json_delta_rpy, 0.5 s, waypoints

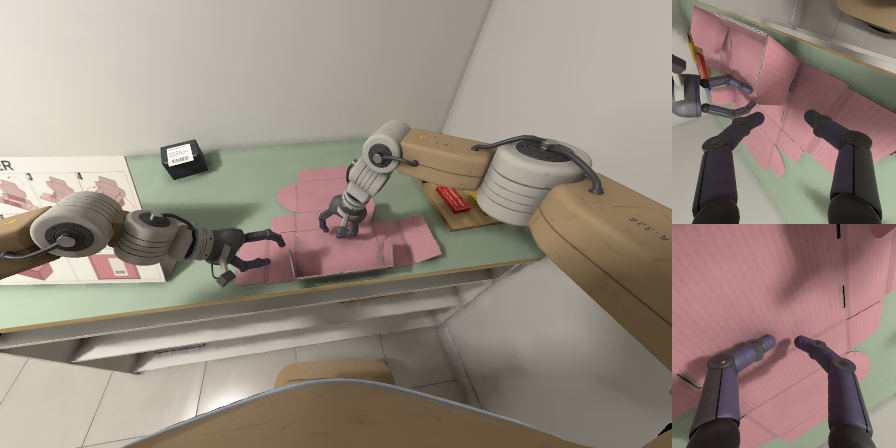R 480 -6 23, 11 32 -94, 30 89 34, 21, tips 0 -18 145, 0 20 147. L 384 141 74, 31 -63 -72, -32 64 -70, 47, tips 0 32 146, 0 -31 147. Base. Head -2 51. Camera 97 -1 528, 63 -2 -78, -3 -100 0

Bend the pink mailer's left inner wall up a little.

{"right": {"position": {"x": -1.4, "y": -1.1, "z": -12.4}, "rotation": {"roll": 0.2, "pitch": 0.2, "yaw": 0.0}, "grip": 0.36, "thumb": {"thumb_x": 0.0, "thumb_y": -23.0, "thumb_z": 5.7}, "index": {"index_x": 0.0, "index_y": 0.3, "index_z": 0.1}}, "left": {"position": {"x": 53.1, "y": 93.7, "z": -10.8}, "rotation": {"roll": 1.2, "pitch": 0.8, "yaw": 13.1}, "thumb": {"thumb_x": 0.0, "thumb_y": -0.1, "thumb_z": 0.1}, "index": {"index_x": 0.0, "index_y": 0.4, "index_z": 0.1}}}
